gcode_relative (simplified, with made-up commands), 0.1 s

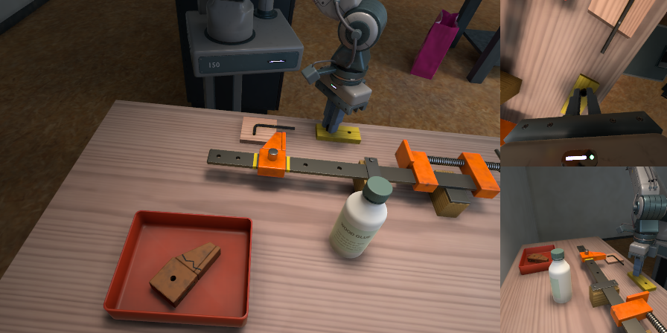R 548 151 32, 0 0 -100, -96 -28 0, 12. Camera 1030 -160 475, -65 18 -74, 20 98 5

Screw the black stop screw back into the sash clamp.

G91 G1 X0.1 Y-1.8 Z7.4 A0.0 B0.0 C0.0 S8.6
